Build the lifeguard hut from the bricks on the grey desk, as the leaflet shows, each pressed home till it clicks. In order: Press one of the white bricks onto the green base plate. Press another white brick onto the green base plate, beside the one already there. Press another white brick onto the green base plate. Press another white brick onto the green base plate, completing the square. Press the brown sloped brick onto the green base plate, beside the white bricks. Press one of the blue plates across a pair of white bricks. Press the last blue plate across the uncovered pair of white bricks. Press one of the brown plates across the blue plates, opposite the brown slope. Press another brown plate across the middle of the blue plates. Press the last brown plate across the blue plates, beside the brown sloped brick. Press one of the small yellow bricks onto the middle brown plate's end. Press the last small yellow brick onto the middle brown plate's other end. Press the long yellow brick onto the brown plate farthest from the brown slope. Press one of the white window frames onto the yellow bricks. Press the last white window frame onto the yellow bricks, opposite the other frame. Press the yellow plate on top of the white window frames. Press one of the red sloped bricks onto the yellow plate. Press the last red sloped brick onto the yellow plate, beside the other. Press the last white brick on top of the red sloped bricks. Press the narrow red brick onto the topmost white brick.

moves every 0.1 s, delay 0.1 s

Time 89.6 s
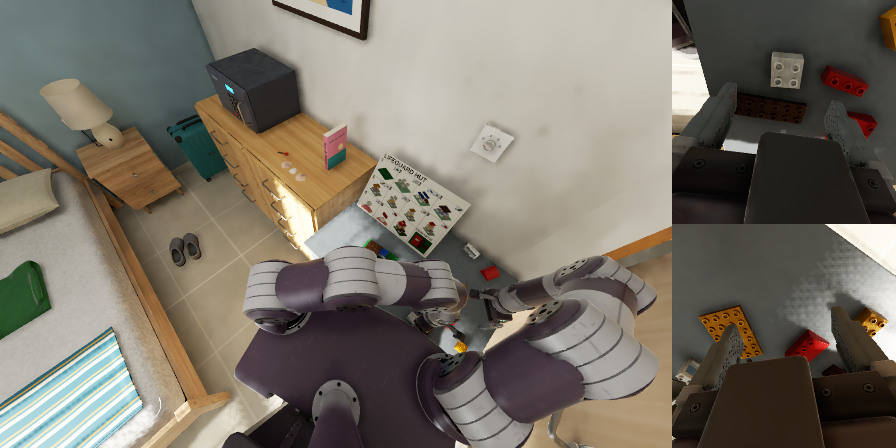C558 R631717294499600500487500401094e610595281 L577727285499600501581500559094e543608284

L505501489
hold
hold
hold
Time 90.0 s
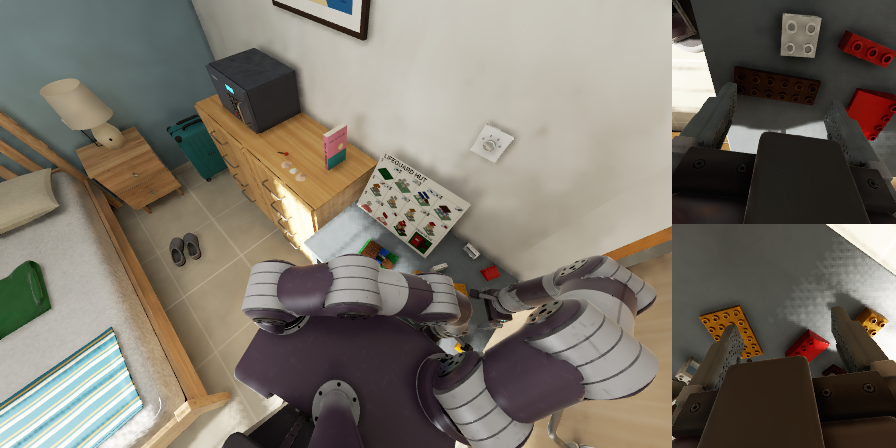C558 R631717294499600500487500401094e610595281 L581728279500600500582500558094e544611280

hold
hold
L498500500
hold
hold
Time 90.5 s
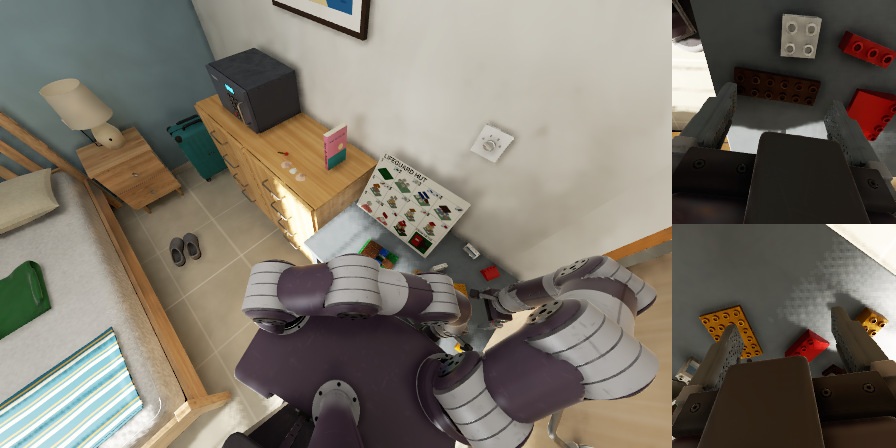C558 R631717294499600500487500401094e610595280 L580728279500600500582500558094e544611280

L499499500
hold
L498500500
L495505498
L492510497500499500500
L493512497
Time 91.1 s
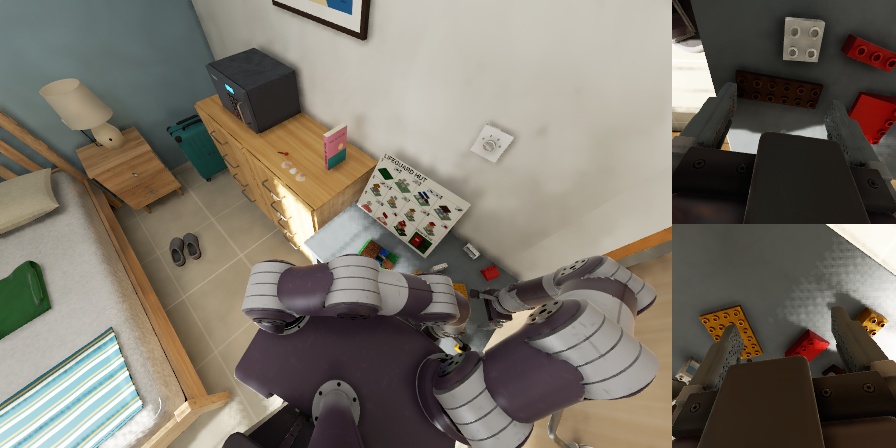C558 R631717294499600500487500401094e610595280 L579729279500600500582500558094e544611280

L496510499
L499506500
hold
hold
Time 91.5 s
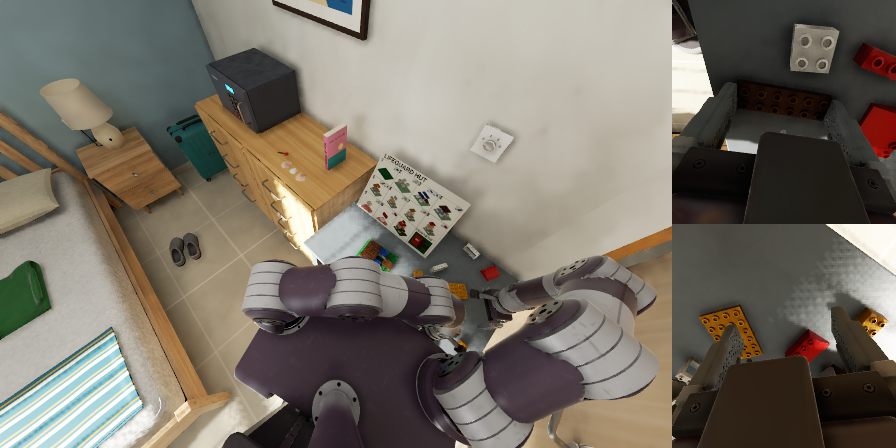C558 R631717294499600500487500401094e610595280 L578733278500600500581500558094e544615279

L499499499500500500484
hold
L499500500
hold
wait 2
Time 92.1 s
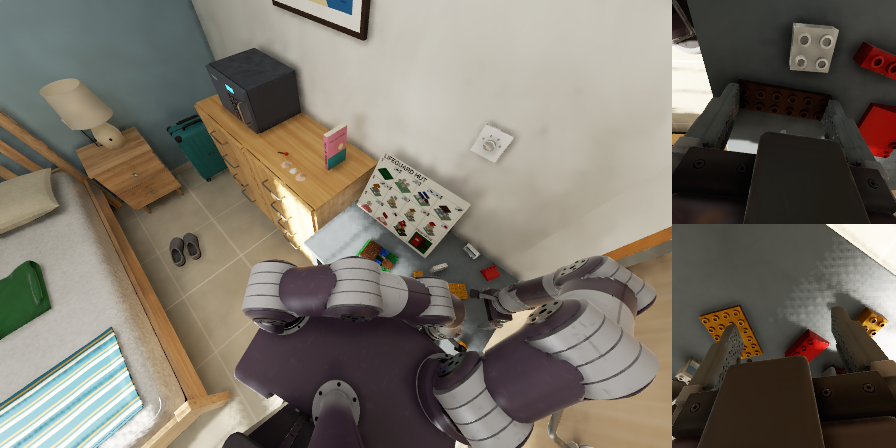C558 R631717294499600500487500401094e610595281 L579733278500600500581500558089e544615280

L498487501500499500500
L496473505
L491461520500497500500
L483459538500495500500
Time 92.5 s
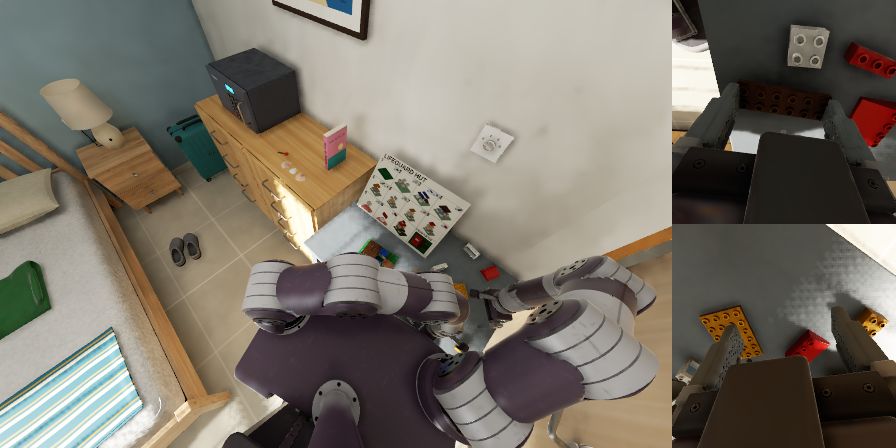C558 R631717294499600500487500401094e610595281 L577726280500600500581500559089e543610280

L477468554500493500500
L473481562501492501500
L471492566501492501500
L471499567501492501500
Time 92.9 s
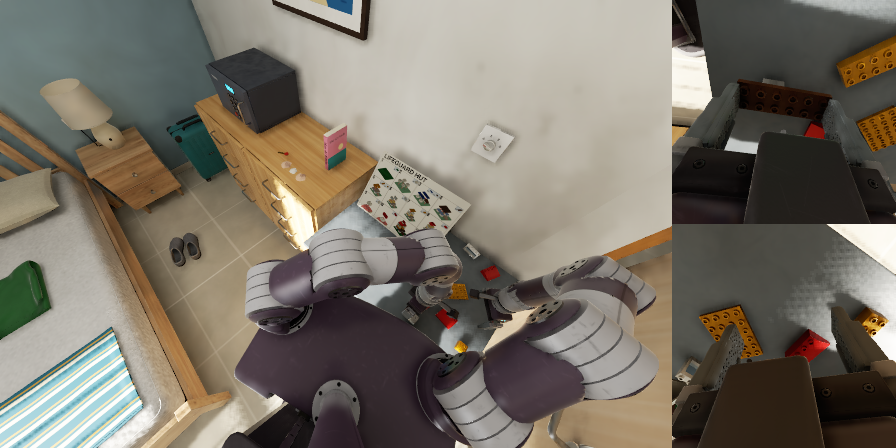C558 R631717294499600500487500401094e610595280 L569715302501600500574500567089e539595294

L471503567501491501500
L470506566501491501500
L471508564501493500500
L474510561501494500500
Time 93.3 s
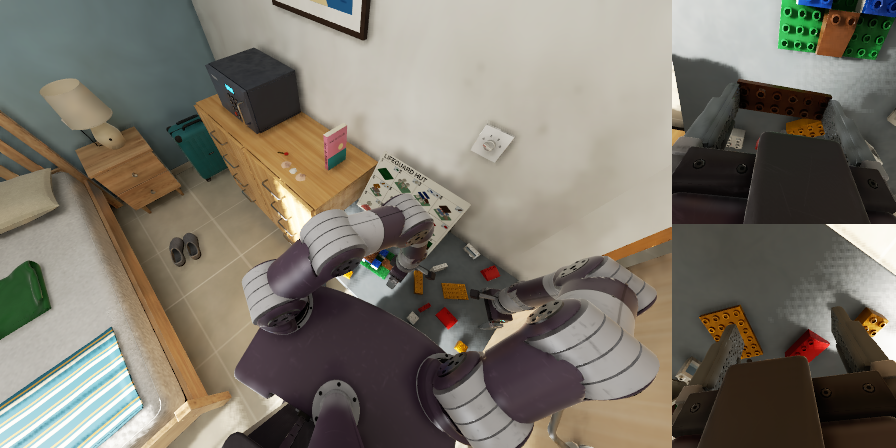C558 R631717294499600500487500401094e610595280 L557717329500600499566501575089e533595314

L478510552501495500500
L482509541502497500500
L488508526502498500500
L493507513
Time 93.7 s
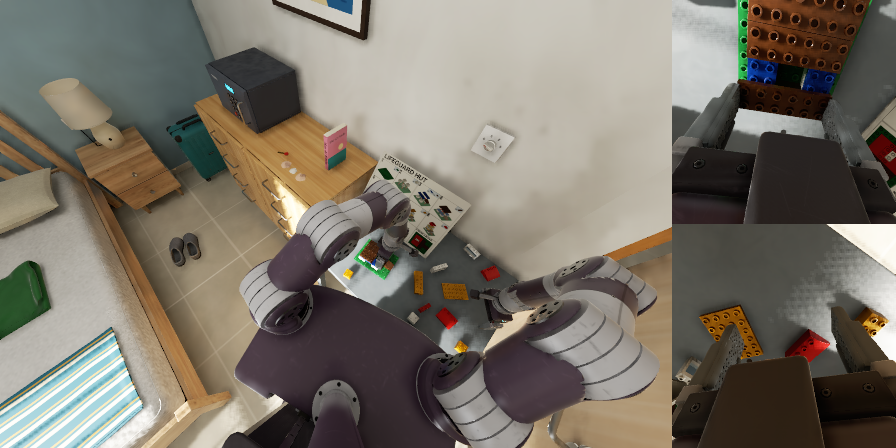C558 R631717294499600500487500401094e610595280 L549721349500600499561500579089e526601328

L497504505
hold
hold
hold
L496500500499500499500
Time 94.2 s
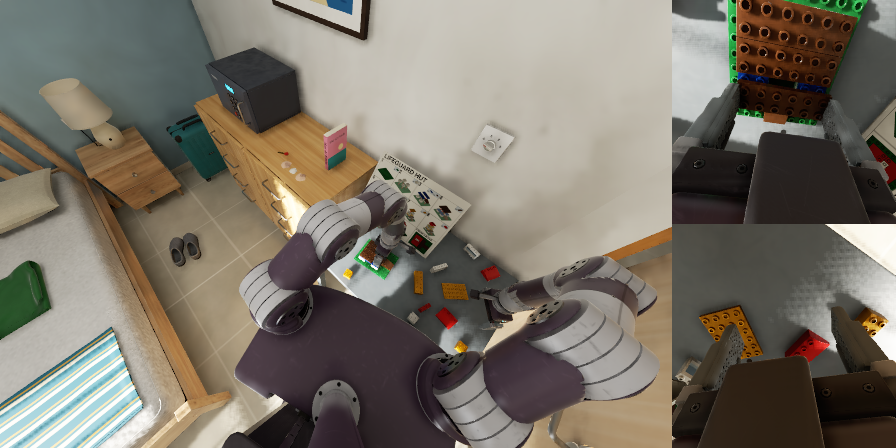C558 R631717294499600500487500401094e610595280 L548723351500600500561500579089e524603330

L494501500498500498500
L495501500498500498500
L497501500
hold
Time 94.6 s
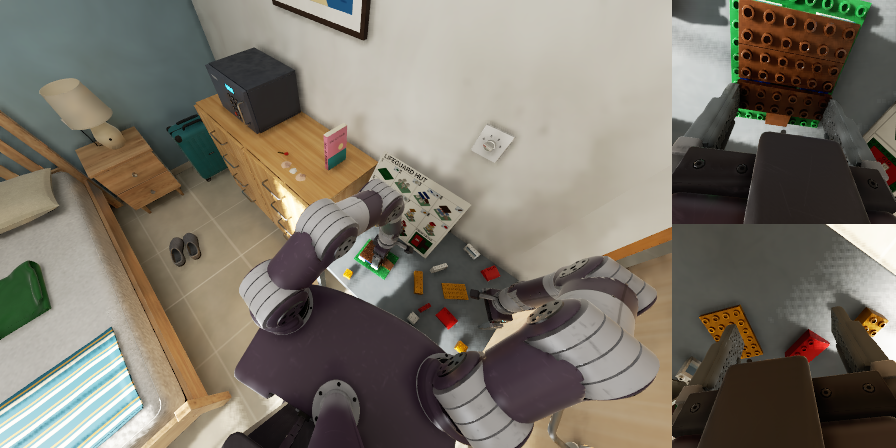C558 R631717294499600500487500401094e610595280 L547724351502600498561500579089e523603332

L499500500
L499500500
hold
L499501499
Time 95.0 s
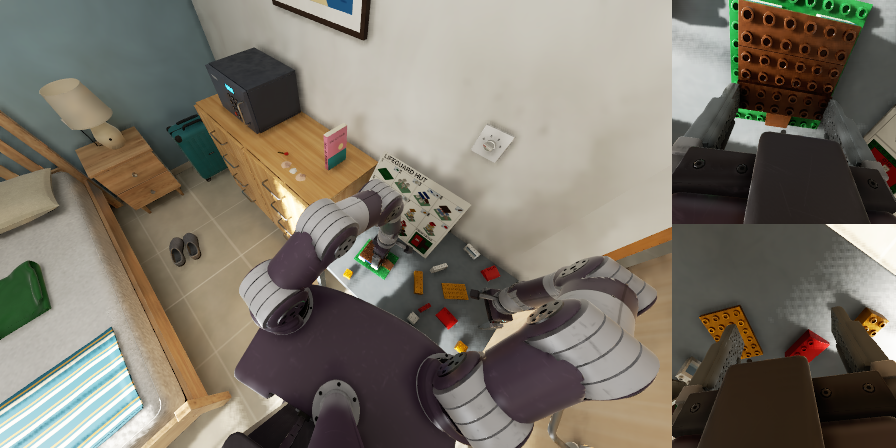C558 R631717294499600500487500401094e610595280 L547724351502600498561500579089e523604332

L499502499
hold
hold
L499504499
L499507499
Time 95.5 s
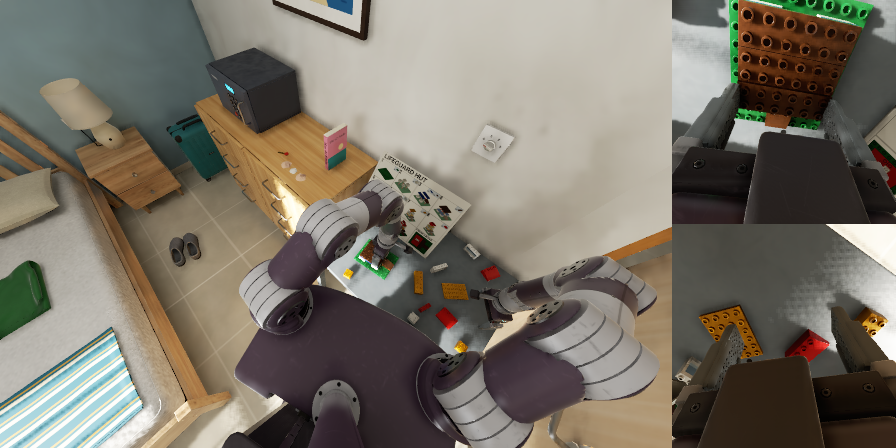C558 R631717294499600500487500401094e611595280 L547724351502600498561500579089e523604332

L499510499
L499511500
L499509500
hold
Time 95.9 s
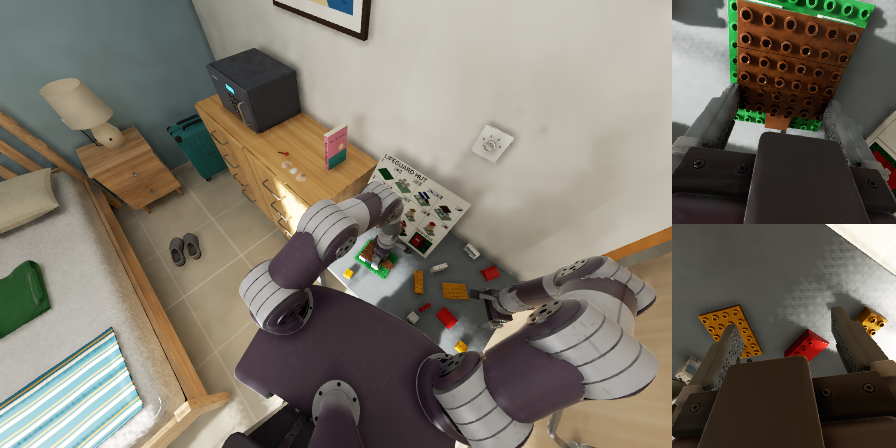C558 R631717294499600501487500401094e611595281 L547725352502600498561501579089e524605333

hold
L499511499
L499512499
L499513499
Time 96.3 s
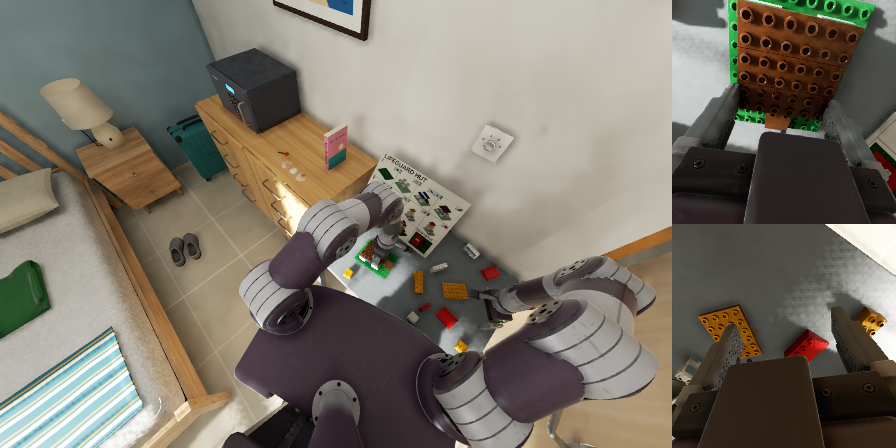C558 R631717295499600501487501401094e611595281 L547725352501600498561501579089e524606333

hold
hold
L499506500
L499501500500500499510
